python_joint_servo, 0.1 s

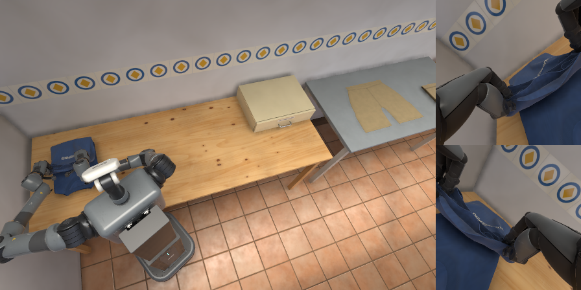R joints 40 12 -63 89 -9 -89 86, 584 53 969, 23 -4 -97, 94 -24 23, 1, tips 12 32 123, 24 49 125, 6 51 127, -13 50 122. L joints 47 70 -73 100 29 -22 57, 651 229 969, 22 -9 -97, -90 37 -24, 1, tips 17 -32 123, 24 -50 125, 6 -50 125, -13 -47 121. Torso joints 758. Base. Camera -385 -27 2379, 31 -39 -87, -68 -73 8
right.servo_j([0.701, 0.216, -1.107, 1.553, -0.163, -1.549, 1.502])
right.gripper.move(0.001)
right.move_thumb(0.012, 0.032, 0.123)
right.move_index(0.024, 0.049, 0.125)
right.move_middle(0.006, 0.051, 0.127)
right.move_ring(-0.013, 0.050, 0.122)
left.servo_j([0.813, 1.227, -1.271, 1.751, 0.500, -0.381, 0.987])
left.gripper.move(0.001)
left.move_thumb(0.017, -0.032, 0.123)
left.move_index(0.024, -0.050, 0.125)
left.move_middle(0.006, -0.050, 0.125)
left.move_ring(-0.013, -0.047, 0.121)
torso.move(0.758)
base.move(0.000, 0.000, 0.000)

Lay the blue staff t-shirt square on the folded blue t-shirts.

right.servo_j([0.672, 0.219, -1.157, 1.555, -0.232, -1.539, 1.550])
right.gripper.move(0.000)
right.move_thumb(0.022, 0.067, 0.107)
right.move_index(0.022, 0.027, 0.113)
right.move_middle(0.006, 0.037, 0.118)
right.move_ring(-0.012, 0.048, 0.121)
left.servo_j([0.674, 1.213, -1.170, 1.752, 0.338, -0.346, 1.056])
left.gripper.move(0.000)
left.move_thumb(0.021, -0.066, 0.107)
left.move_index(0.022, -0.027, 0.113)
left.move_middle(0.006, -0.037, 0.118)
